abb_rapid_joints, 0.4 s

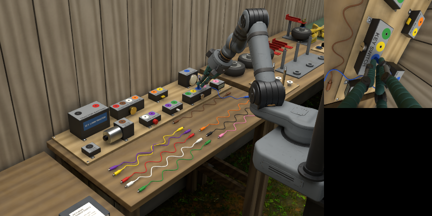R joints -6 43 38 101 51 32 -74, 686 -190 85, 55 8 -83, 28 92 28, 9. Torso joints 722. Base. Camera -401 1159 937, 61 -61 -50, -70 -71 1
MoveAbsJ [-5.9,42.8,37.9,101.5,50.7,32.0,-73.9], vmax, fine, tool0;
g_MoveTo 9.1;
Set_torso [721.7];
Set_base [0.0,0.0,0.0];

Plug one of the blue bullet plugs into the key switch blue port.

MoveAbsJ [-5.8,42.7,37.7,101.5,50.5,32.1,-73.6], vmax, fine, tool0;
g_MoveTo 0.5;
